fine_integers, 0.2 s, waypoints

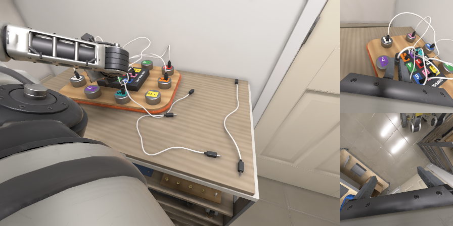R 343 -381 292, 0 0 -100, 0 100 0, 110. L 239 614 138, -1 86 -51, 100 1 0, 12. Base. Head 49 44. Camera 94 62 423, 48 55 -69, 75 -66 0
34297,-38084,29197,-14,-31411,-5,11000,23889,61378,13824,-15811,-16071,-8995,1183,0,0,0,8505,7593

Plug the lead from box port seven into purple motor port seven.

34298,-38085,29197,-14,-31412,-7,11000,20746,63134,12225,-16401,-16587,-8334,0,0,0,-3,8488,7593
